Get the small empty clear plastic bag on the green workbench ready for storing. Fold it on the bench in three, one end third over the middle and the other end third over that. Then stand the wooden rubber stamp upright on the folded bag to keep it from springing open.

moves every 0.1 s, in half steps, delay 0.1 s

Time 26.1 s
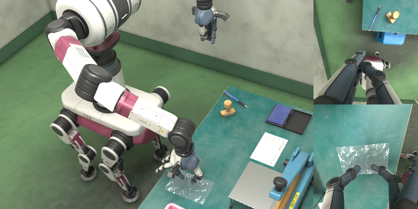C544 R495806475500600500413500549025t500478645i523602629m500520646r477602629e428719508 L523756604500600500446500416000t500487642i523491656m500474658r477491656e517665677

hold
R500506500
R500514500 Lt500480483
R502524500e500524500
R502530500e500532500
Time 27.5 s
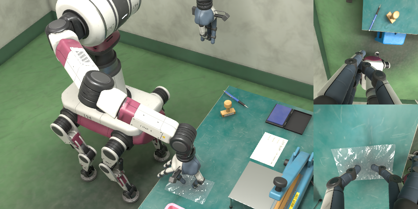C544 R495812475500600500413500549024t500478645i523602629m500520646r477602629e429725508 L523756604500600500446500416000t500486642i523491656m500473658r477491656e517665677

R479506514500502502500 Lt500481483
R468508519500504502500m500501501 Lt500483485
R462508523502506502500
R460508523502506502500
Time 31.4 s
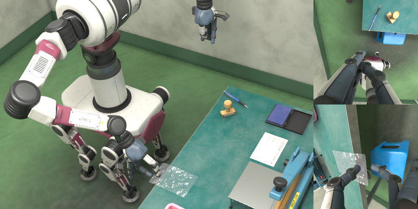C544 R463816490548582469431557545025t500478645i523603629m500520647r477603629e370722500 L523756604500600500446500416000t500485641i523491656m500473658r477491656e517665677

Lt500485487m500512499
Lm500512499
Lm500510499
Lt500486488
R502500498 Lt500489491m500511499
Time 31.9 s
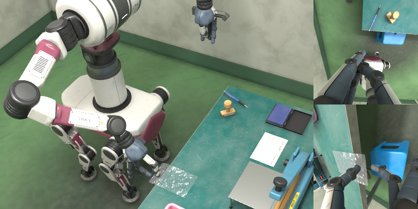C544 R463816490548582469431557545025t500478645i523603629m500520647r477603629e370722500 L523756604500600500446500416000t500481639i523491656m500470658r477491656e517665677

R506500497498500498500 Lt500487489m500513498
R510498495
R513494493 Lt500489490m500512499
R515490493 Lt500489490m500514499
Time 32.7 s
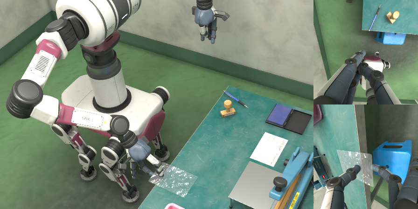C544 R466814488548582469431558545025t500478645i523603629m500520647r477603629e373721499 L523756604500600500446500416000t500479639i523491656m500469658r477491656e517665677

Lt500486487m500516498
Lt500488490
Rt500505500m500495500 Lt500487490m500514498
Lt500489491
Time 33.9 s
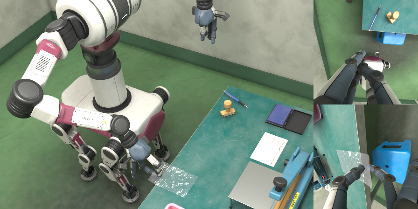C544 R466814488548582469431557545002t500489645i523603629m500508647r477603629e373721499 L523756604500600500446500416000t500479638i523491656m500470657r477491656e517665677

Rt500506500m500494500 Lt500490491
Rt500507499m500493499 Lt500491492m500514498
Rt500505498m500493497 Lt500489491
Rt500509496i500497503m500486494r500497503 Lt500490492
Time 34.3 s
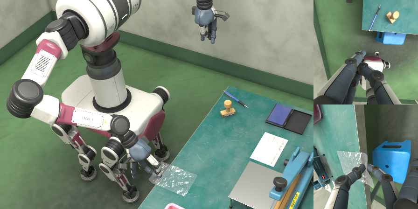C544 R466814488548582469431557545000t500491647i523603629m500507649r477603629e373721499 L523756604500600500446500416000t500479638i523491656m500470657r477491656e517665677

Rt500512494i500494505m500481491r500494505 Lt500489491
Rt500513494i500494505m500480490r500494505 Lt500491492m500516498
Ri500494505r500494505 Lt500490491m500513499
Ri500494505r500494505 Lt500491492m500517498
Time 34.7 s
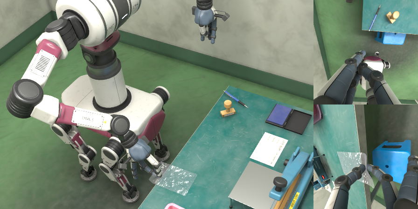C544 R466814488548582469431557545000t500491646i523597633m500507649r477597633e373721499 L523756604500600500446500416000t500478637i523491656m500470657r477491656e517665677

Ri500494505r500494505 Lt500492492m500513500
Ri500493505r500493505 Lt500491491m500517499
Lm500514499
R500496500 L498502496t500489491
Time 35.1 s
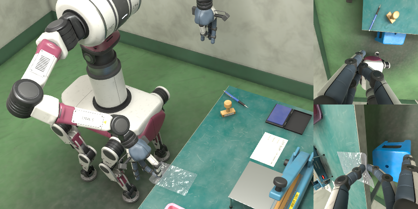C544 R466814488548582469431557545000t500491646i523590639m500507649r477590639e373721499 L523756604500600500446500416000t500479638i523491656m500469657r477491656e517665677

R499488506504502504500i500498501r500498501 L495506486496500502500
R499478516507506511500i500498501r500498501 L492514471490498505500
R500462528513510517500i500498501r500498501 L486526451483496511500t500492493m500514498
R501450536516512523500i500497502r500497502e520468500 L481534436477496512500t500490492e522534478
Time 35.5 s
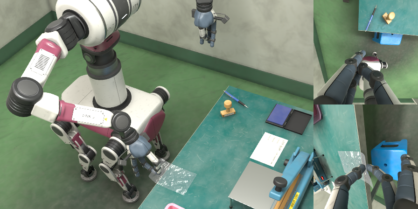C544 R466811491543585471430552549000t500491646i523587641m500507649r477587641e374719499 L522758600497600495447495416000t500478638i523491656m500469657r477491656e518666675

R498446542518510526500i500497502r500497502 L478538428475496512500t500492493m500515497e526538476
R498444548520508528500 L478538428473496514500t500490492m500513498
R498444552520504528500i500499500r500499500 L478538426473496514500t500492493m500517498
R499446556522502528500 L478540426473496514500t500490491m500512500
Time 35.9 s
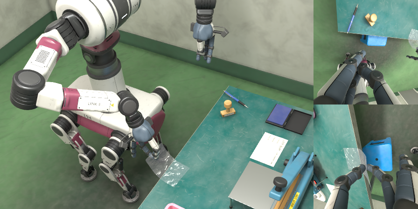C544 R465799500525595480426532559000t500491646i523584643m500507649r477584643e378712499 L517766584488597477451475417000t500477637i523491656m500469656r477491656e523673670

R497446556522500528500 L476540426473494514500m500512500e522548472
R500450552522500526500i500497501r500497501 L478538426473494514500t500493493m500513499e521552468
R504462545520500524500i500496502r500496502 L478538426473496514500t500492493m500513499e519554467
R512482529516500519500i500496502r500496502 L478538426473496512500t500491492m500515498e517558465
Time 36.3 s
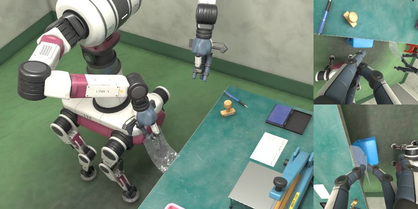C544 R464788512506600495422508563000t500491646i523582643m500507649r477582643e386704500 L512774568480589460457455422000t500477637i523491656m500468657r477491656e527683663

R519508510511500515500i500496502r500496502 L476540426473494512500e515562465
R527524490507500511500 L476540426473494514500t500492494m500512498
R536526479505500506500 L478540426473496514500t500492493m500512499
R542522474506500504500 L478540426473496514500m500516498
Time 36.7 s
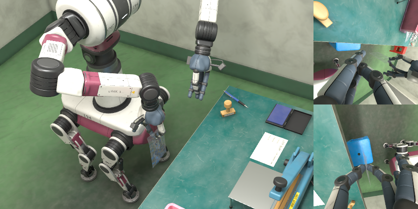C544 R469790513496600503422495563000t500491646i523578645m500507649r477578645e396702501 L507782552474578443465438430000t500477637i523491656m500469656r477491656e530696655

R549516468504500504500 L478540424473494514500t500491492m500512500
R553512464504500504500e556520507 L478540426475494514500m500513500
R553510464 L476540428475496512500t500493493m500513499
R551514466502500502500 L480536434475496510500t500492493
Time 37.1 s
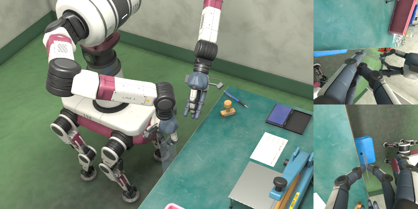C544 R479794506493600506423490563000t500491646i523578645m500507649r477578645e408705502 L502790536468564430474423442000t500477637i523491656m500467657r477491656e531714648

R551516468 L486526449481496508500t500491492m500515498
R549520470 L493518467488496505500t500493494m500515498
R545522472 L495510486m500516498
R538522473 Lt500491492m500512499
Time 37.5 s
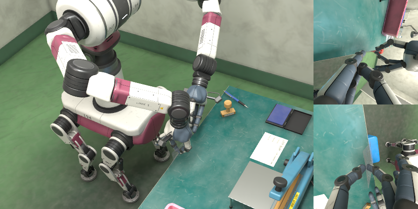C544 R490797499491599507423489562000t500491646i523578645m500507649r477578645e420710505 L499795527467554422479416450000t500477637i523491656m500469656r477491656e529731644

R534520477 L500500500
R530518480 Lt500493493
R523514486 L500500500500500502500t500492493m500516498
R515508491 Lt500491493m500513499
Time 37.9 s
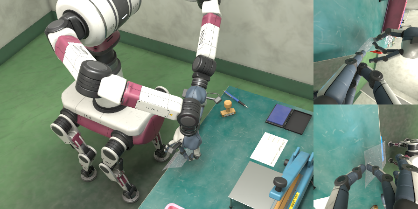C544 R497801495492599507423489562000t500491646i523578645m500507649r477578645e429715508 L499795526467553422479415451000t500477637i523491656m500469656r477491656e529731644

Lt500493494
R502502498 L500500500
R500502500 Lt500492493m500516498
Lm500513499
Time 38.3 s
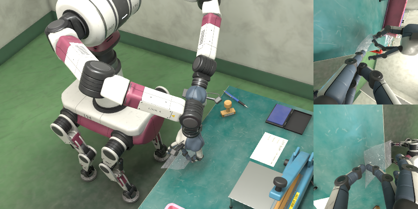C544 R498802494492599507423490562000t500491646i523578645m500507649r477578645e431716509 L499795526467553422480415451000t500477637i523491656m500468656r477491656e529732644

Lt500493494
Lt500491493
Lt500492494m500516497
L498502496t500489491m500513498
L493508487t500493494m500513498
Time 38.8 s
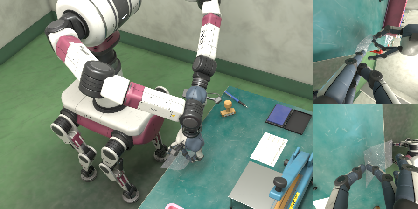C544 R498802494492599506423490562000t500491646i523578645m500507649r477578645e431716509 L499795526467553422480415451000t500476637i523491656m500469656r477491656e529732644

L488514477t500493494m500513499
L483522462t500493493e474534470
L480528454t500494494m500514500
L478530454t500493493m500514500
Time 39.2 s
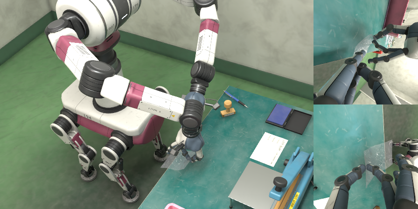C544 R498802494492599506423490562000t500491646i523578645m500507649r477578645e431716509 L496799520467553422480415451000t500475636i523491656m500467656r477491656e526736640

L481526460
L486524471t500494494m500517498
L492522481m500514498
L495516490t500491493m500516498
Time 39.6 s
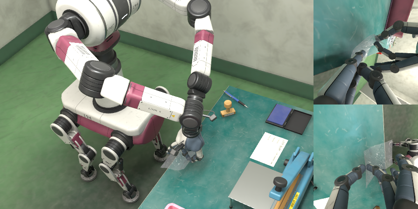C544 R498802494492599506423490562000t500491646i523578645m500507649r477578645e431716509 L493805513467553422480415451000t500477637i523491656m500469657r477491656e519744632

L499510494t500489493m500518498
L500506498t500490494m500516499
Lt500488493m500519499
Lt500489493m500523498
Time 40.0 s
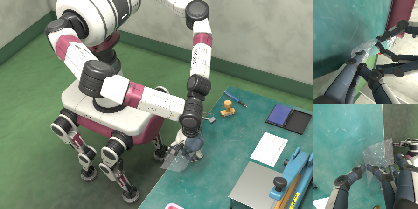C544 R498802494492599506423490562000t500491646i523578645m500507649r477578645e431716509 L492806512467553422480415451000t500476638i523491656m500469656r477491656e517746631

Lt500487491m500529496
R498500500 Lt500488492m500529497
R494500501498500498500 Lt500488492m500532496
R488500503496500496500 Lt500483488m500533495
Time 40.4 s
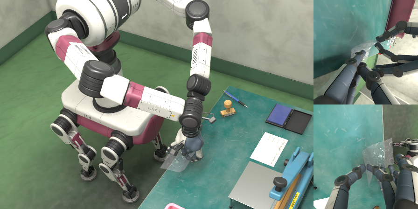C544 R498802494492599506423490562000t500491646i523578645m500507649r477578645e431716509 L492805512467553422480415451000t500478641i523491656m500469658r477491656e517746631

R480502504495498494500e462490481 Lt500482487m500535494
R475504506493498491500 Lt500483488m500538493
R475508506493498489500 Lm500540492
R479512506493498491500 Lm500543491
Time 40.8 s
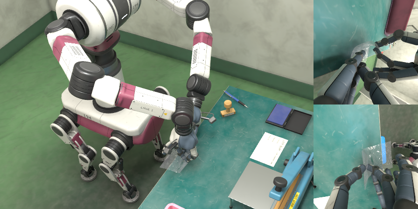C544 R493803495498600502422497562000t500491646i523578645m500507649r477578645e424714506 L492805512467553422480415451000t500479643i523491656m500469658r477491656e517746631

R485520507495500492500 Lt500482487m500545490
R492522505497500494500 Lt500482488m500547489
R496518502496500496500
R498512500 Lt500482488
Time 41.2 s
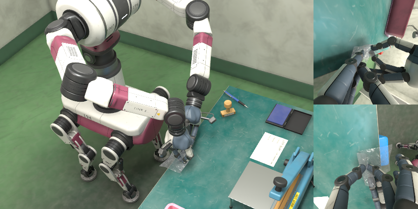C544 R491807497503600497421504562000t500491646i523578645m500507649r477578645e418713504 L492806512467553422480415451000t500481644i523491656m500471658r477491656e517746631

Lt500483488m500548488
Lt500482487
Lt500483488m500550487
Lt500481487m500550486
Lt500482488m500551485
Lt500481487m500552484
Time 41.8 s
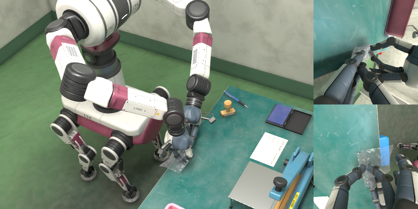C544 R491807497504600496421506561000t500492646i523578645m500507649r477578645e418713504 L492806512467553422480415451000t500481644i523491656m500471658r477491656e517746631

Lt500483488m500553484
Lt500482488m500554483
Lt500483488m500555482
Lt500482487
R498504500 Lt500483488m500556481
R498500500 Lt500482487m500556480
Lt500482488m500556480
R500500500 Lt500481487m500556480
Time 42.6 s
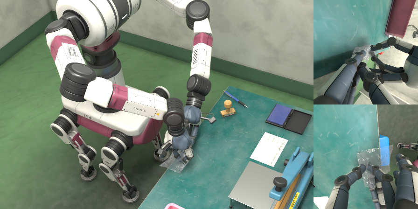C544 R491807497504600497421505561000t500491646i523578645m500507649r477578645e418713504 L492806512467553422480415451000t500481644i523491656m500472658r477491656e517746631

Lt500482488m500556480
Lt500482487
Lt500483489
Lt500482488
Lt500483488
Lt500483488
Lt500483489
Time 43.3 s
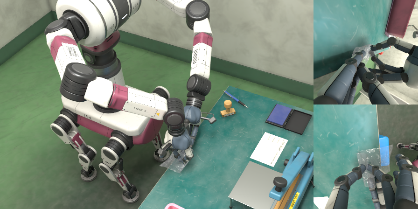C544 R491807497504600497421505562000t500491646i523578645m500507649r477578645e418713504 L492806512467553422480415451000t500480644i523491656m500472658r477491656e517746631

Lt500482487
Lt500483488
Lt500482488
hold
Lt500482488
Lt500482488
Lt500483489
Lt500482488
Lt500484489
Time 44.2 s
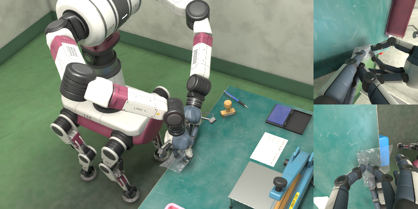C544 R491807497504600497421505562000t500491646i523578645m500507649r477578645e418712504 L492806512467553422480415451000t500481644i523491656m500472658r477491656e517746631

Lt500482488
Lt500484489
Lt500482487
Lt500483488
Lt500481487
Lt500482488
Lt500481487
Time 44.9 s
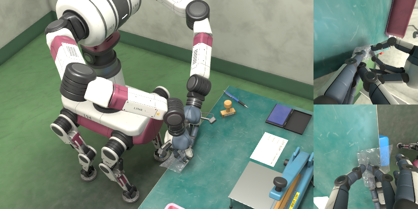C544 R491807497504600497421505562000t500491646i523578645m500507649r477578645e418712504 L492806512467553422480415451000t500481644i523491656m500473658r477491656e517746631

Lt500482488
Lt500482487
Lt500483488
Lt500481487
Lt500482488
Lt500481487
Lt500482488
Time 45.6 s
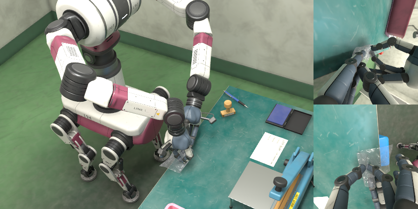C544 R491807497504600497421505562000t500491646i523578645m500507649r477578645e418712504 L492806512467553422480415451000t500481644i523491656m500472658r477491656e517746631

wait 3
Lt500483489
Lt500482488
Lt500483488
Lt500482488
Lt500483489
Lt500481487
Lt500483488
Lt500482488
hold
Lt500481487
Lt500482488
Lt500481487
Lt500482488
Lt500481487
Lt500482488
Lt500481487
Lt500483488
Lt500481487
Lt500482488
Lt500481487
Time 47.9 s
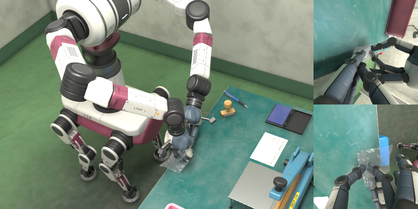C544 R491807497504600497421505562000t500491646i523578645m500507649r477578645e418712504 L492806512467553422480415451000t500482644i523491656m500473658r477491656e517746631

Lt500482488
Lt500481487
Lt500482488
Lt500481487
Lt500482488
Lt500481487
Lt500482488
Lt500481487
Lt500482488
Lt500481487
Lt500482488
Lt500481487
Lt500482488
Lt500481487
Lt500482488
Lt500481487
Lt500482488
Lt500481487
Lt500482488
Lt500481487
Lt500482488
Lt500481487
Lt500482488
Lt500481487
Lt500482488
Lt500481487
Lt500482488
Lt500481487
Lt500482488
Lt500481487
Lt500482488
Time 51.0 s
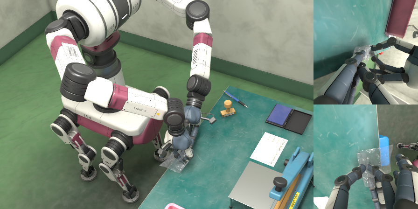C544 R491807497504600497421505562000t500491646i523578645m500507649r477578645e418712504 L492806512467553422480415451000t500481644i523491656m500473658r477491656e517746631

Lt500481487
Lt500482488
Lt500481487
R500500500500500498500 Lt500482488
R500500500498500496500 Lt500481487
R498502500496500496500 Lt500482488
R498502500493500491500 Lt500481487
R498502500491500489500 Lt500482488
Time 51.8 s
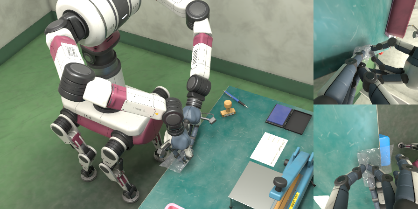C544 R491807497506600495421508561000t500491646i523578645m500507649r477578645e417712503 L492806512467553422480415451000t500481644i523491656m500473658r477491656e517746631

R498504500491500489500 Lt500481487m500556479
R500504500493500489500 Lt500482488
R500502500495500492500 Lt500481487
R500500500496500496500 Lt500482488m500556479
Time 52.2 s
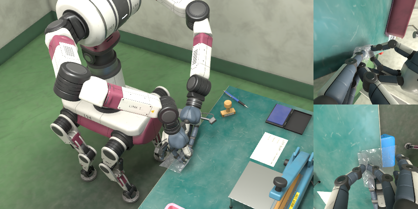C544 R490807497514598489422518561000t500491646i523578645m500507649r477578645e413710502 L492806512467553422480415451000t500481644i523491656m500473658r477491656e517746631

R500500500498500498500 Lt500481487
Lt500482488
Lt500481487
Lt500482488
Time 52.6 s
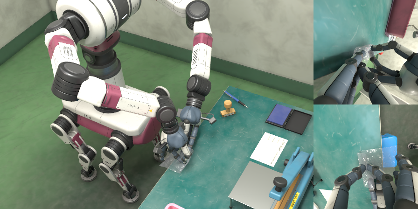C544 R490807497516598487423521560000t500491646i523578645m500507649r477578645e412710502 L492806512467553422480415451000t500481644i523491656m500473658r477491656e517746631

Lt500481487
R500504498 Lt500482488
R500506498498500498500 Lt500481487
R500506500496500496500 Lt500482488
R500508500 Lt500481487
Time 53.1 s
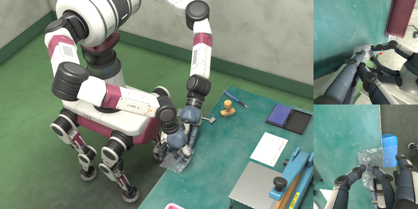C544 R490807497517598487423521560000t500492646i523578645m500507649r477578645e412710502 L492806512467553422480415451000t500481644i523491656m500473658r477491656e517746631

R500510500498500498500 Lt500482488
Lt500481487
Lt500482488
Lt500481487
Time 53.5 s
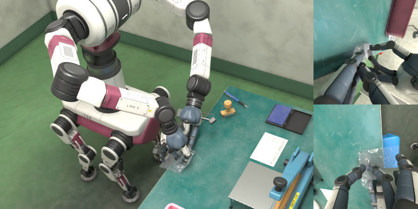C544 R490809497519597485424524560000t500491646i523578645m500507649r477578645e412710502 L492806512467553422480415451000t500482644i523491656m500473658r477491656e517746631

Lt500482488
Lt500481487
Lt500482488
Lt500480487
Lt500481488
Lt500481487
Lt500482488
Lt500481487
Lt500481488
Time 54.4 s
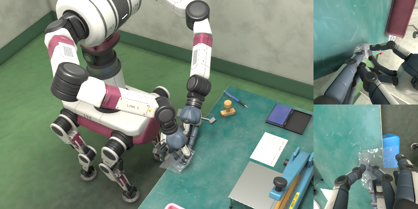C544 R490809497519597485424524560000t500491646i523578645m500507649r477578645e412710502 L492806512467553422480415451000t500482645i523491656m500474658r477491656e517746631

Lt500480487
Lt500481488
Lt500481487
Lt500482488
Lt500481487
Lt500481487
R500502498 Lt500480486m500556478
R500504498502500502500 Lt500481487
R500508500 Lt500480486
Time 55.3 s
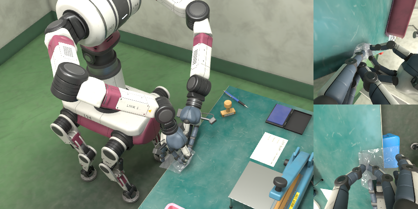C544 R490809497519597485424524560000t500491646i523578645m500507649r477578645e412710502 L492806512467553422480415451000t500482645i523491656m500474658r477491656e517746631

R500508500502500504500 Lt500481487
R500506500 Lt500480486m500555479
R502504500502500502500 Lt500480487m500543487
Lt500479486m500521497
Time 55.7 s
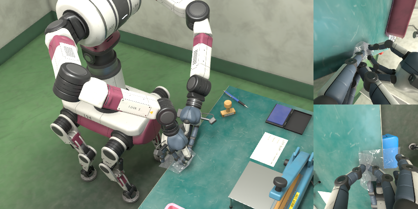C544 R490810497517598487423521560000t500491646i523578645m500507649r477578645e413711502 L492806512467553422480415451000t500483645i523491656m500474658r477491656e517746631

R500502500 Lt500481487m500522496
Lt500481487m500526496
Lt500483489m500529495
Lt500482488m500532494
Lt500483489m500534493
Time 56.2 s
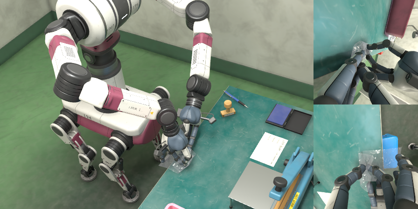C544 R490810497516598487423521560000t500491646i523578645m500507649r477578645e414711502 L492806511467553422480415451000t500480643i523490656m500471658r477491656e517746631

Lt500482488m500537492
Lt500483488m500539491
R500502500502500502500 Lt500484489m500542490
R500504498504500504500 Lt500483488m500543489
R502506498505500506500 Lt500482488m500545488
R502508500505500506500 Lt500481487m500546487
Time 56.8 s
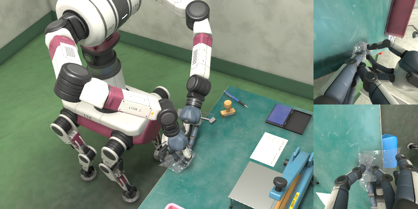C544 R490811497515598488423519560000t500491646i523578645m500507649r477578645e414712503 L492806512467553422480415451000t500482644i523490656m500473658r477491656e517746631

R500506500503500506500 Lt500481488m500548486
R500504500 Lt500481487m500550485
R500504500502500502500 Lt500482488m500551483
Lt500481487m500553482
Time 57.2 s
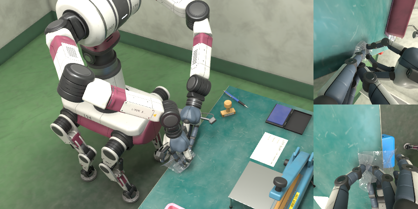C544 R491811497511599491422514561000t500491646i523578645m500507649r477578645e416713503 L492806512467553422480415451000t500482644i523490656m500473658r477491656e517746631

Lt500482488m500554481
Lt500480487m500555480
Lt500481487
Lt500480486m500555479
Lt500481488
